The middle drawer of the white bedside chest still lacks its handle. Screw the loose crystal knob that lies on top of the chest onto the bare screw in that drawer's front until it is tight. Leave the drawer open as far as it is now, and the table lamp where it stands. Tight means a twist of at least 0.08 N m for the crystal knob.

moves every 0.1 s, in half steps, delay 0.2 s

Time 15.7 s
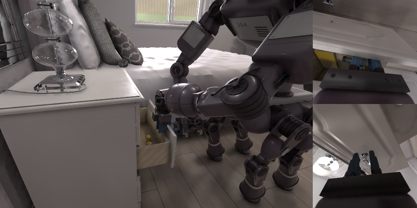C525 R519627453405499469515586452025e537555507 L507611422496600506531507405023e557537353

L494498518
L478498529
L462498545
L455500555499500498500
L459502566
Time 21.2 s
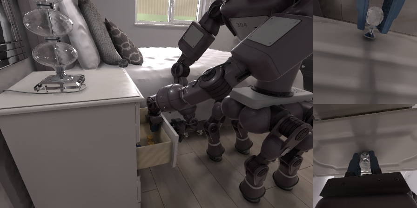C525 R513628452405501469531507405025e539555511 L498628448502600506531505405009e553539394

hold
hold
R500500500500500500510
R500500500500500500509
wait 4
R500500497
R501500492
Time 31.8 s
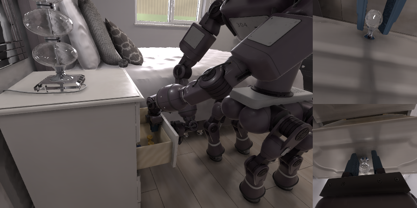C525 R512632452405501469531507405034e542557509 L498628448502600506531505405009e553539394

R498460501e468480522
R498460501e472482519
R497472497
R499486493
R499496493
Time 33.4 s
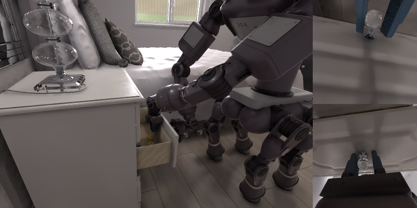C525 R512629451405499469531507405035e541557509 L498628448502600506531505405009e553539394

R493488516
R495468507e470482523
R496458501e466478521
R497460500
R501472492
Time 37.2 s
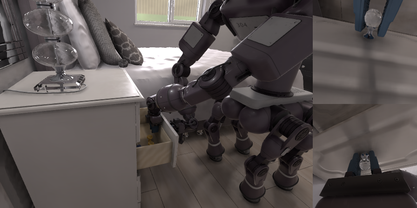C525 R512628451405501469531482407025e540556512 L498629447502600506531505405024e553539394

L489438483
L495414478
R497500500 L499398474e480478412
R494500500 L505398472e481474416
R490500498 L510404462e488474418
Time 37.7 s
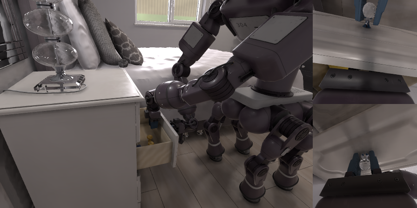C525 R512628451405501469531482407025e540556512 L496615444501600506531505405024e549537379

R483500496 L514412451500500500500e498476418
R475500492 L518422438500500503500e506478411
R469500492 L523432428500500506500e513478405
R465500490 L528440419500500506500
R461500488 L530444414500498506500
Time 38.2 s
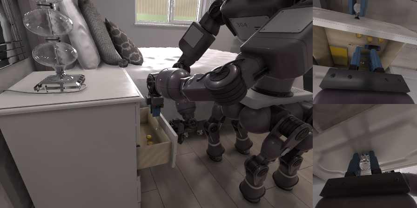C525 R509628450405501469531482407025e539555511 L499592432499600505530505405024e549531357

R457500487e484494482 L530444412500498506500
R454500486e483492480 L527446414500500506500
R456500488e486494480 L524454430500500506500
R458500488e489496483 L518468448
R462500490 L511484472498500501500
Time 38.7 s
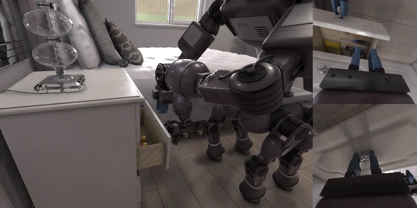C525 R501628448405501469531482407025e536554508 L506578411493600505530507405024e557524335

R467500492
R474500494 L500500500
R478500495
R483500496
R485500497
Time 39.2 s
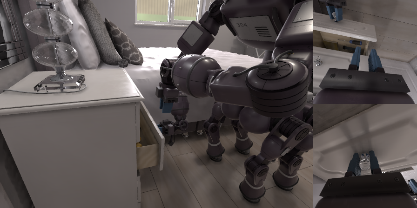C525 R495628446405501469531482407025e535554505 L508575406491600504530507405024e559523331

hold
hold
hold
hold
R500500500
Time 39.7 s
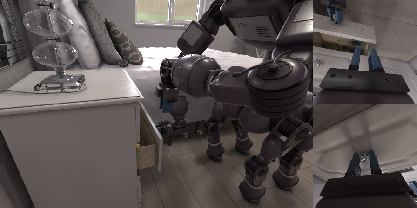C525 R494628445405501469531482407025e534554505 L508575406492600504530507405024e559523331

hold
hold
hold
R500500500500500500529
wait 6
R511500504
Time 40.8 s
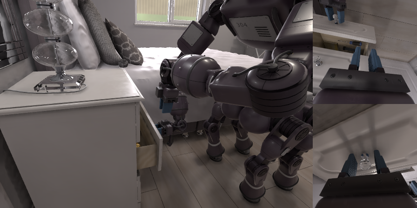C525 R494628445405501469531482407054e534554505 L508575406492600504530507405024e559523331

R526498509
R549492508
R564484498
R567470477
R557458456498502501500e498500494
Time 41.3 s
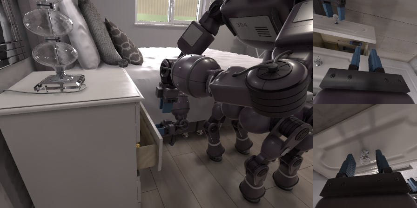C525 R500627446405501468531482407054e536554509 L508575406492600504530507405024e559523331

R544458452e493498485
R532468460e497500487
R516480479e500500494
hold
hold
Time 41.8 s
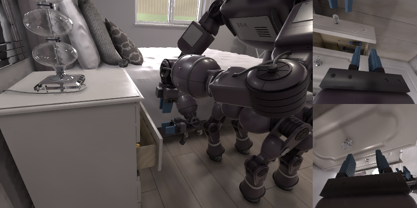C525 R512618438405501469530482406054e536554507 L508575406492600504530507405024e559523331

hold
hold
hold
hold
hold
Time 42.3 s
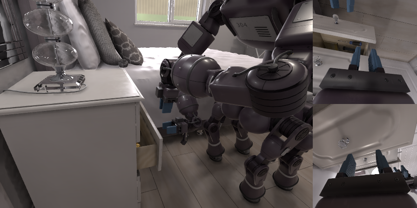C525 R512618437405500469530482406054e536554507 L508575406492600504530507405024e559523331

hold
hold
hold
hold
hold
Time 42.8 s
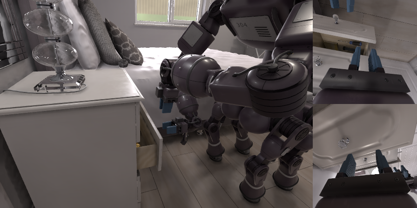C525 R512618437405500469530482406054e536554507 L508575406492600504530507405024e559523331

done
